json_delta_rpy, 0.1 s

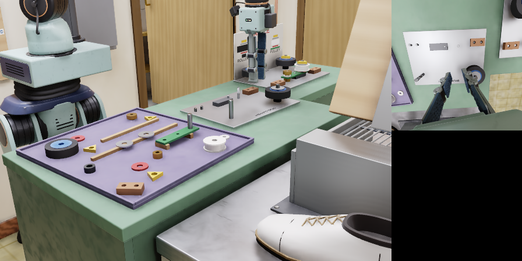R 548 338 99, 1 0 -100, -19 98 0, 32. Base. Camera 1318 -659 417, -67 65 -36, 71 71 -4

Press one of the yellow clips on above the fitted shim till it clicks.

{"arm": {"position": {"x": -10.4, "y": -21.4, "z": 0.3}, "rotation": {"roll": 0.1, "pitch": 0.0, "yaw": -1.7}}}
